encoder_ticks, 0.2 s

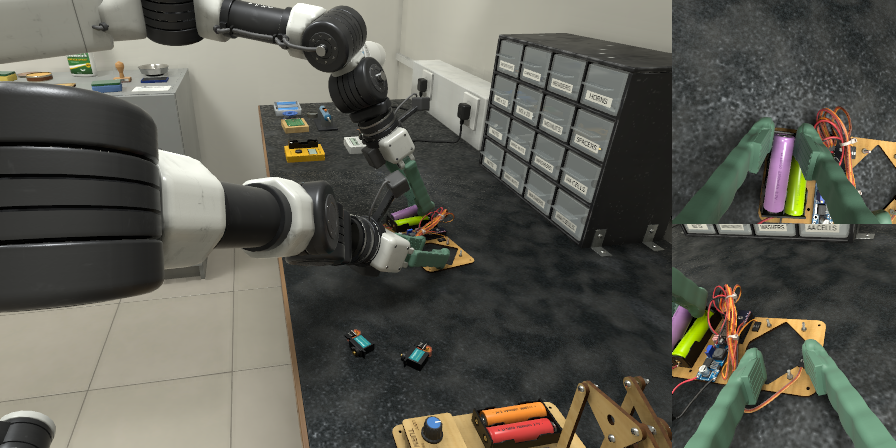R joints 124 -3 -121 63 -10 -30 -59, 850 122 24, 78 43 -45, 48 -88 0, 34. L joints 131 20 -107 53 -54 -3 137, 885 263 39, 49 -3 -87, 17 -98 13, 19. Torso joints 270. Camera 592 -479 421, 16 86 -48, 98 -18 0
3455,2014,668,2762,1937,1712,1381,34,3536,2275,833,2654,1429,2011,3611,19,270

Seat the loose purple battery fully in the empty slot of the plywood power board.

3445,2007,665,2747,1930,1721,1381,34,3534,2267,830,2639,1427,2020,3606,31,269
